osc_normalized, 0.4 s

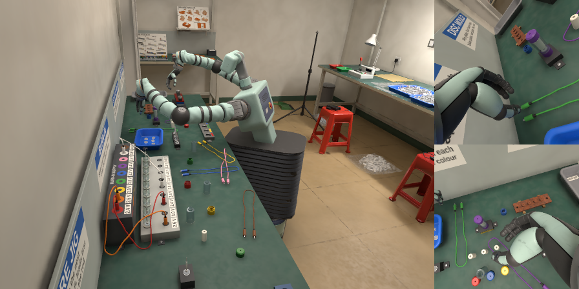R 619 48 224, -37 61 -70, 83 -11 -54, 30, tips 13 18 105, 20 61 105, 6 60 105. L 687 317 133, 9 8 -99, -72 69 -2, 21, tips 13 -22 105, 20 -56 105, 5 -56 106. Base. Camera -258 1689 747, 29 -85 -45, -94 -34 5

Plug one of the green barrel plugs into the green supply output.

[0.060, 0.251, 0.004, 0.389, 0.367, -0.446, 0.27, 0.000, 0.000, 0.000, 0.000, 0.000, 0.000, 0.000, 0.000, 0.000, 0.203, 0.221, -0.177, 0.035, -0.035, -0.271, 0.47, 0.000, 0.000, 0.000, 0.000, 0.000, 0.000, 0.000, 0.000, 0.000, 0.000, 0.000, 0.000]
